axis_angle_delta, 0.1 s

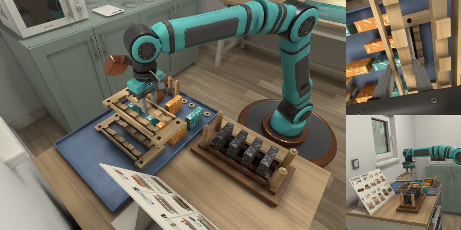R 841 -305 964, 0 0 -100, 100 5 0, 32. Camera 1153 128 1436, -50 -51 -70, -71 71 -1

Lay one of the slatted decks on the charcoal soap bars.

position: -5.6 3.6 1.2; rotation: 0.17 0.16 0.97 0.5; gripper: 0.0
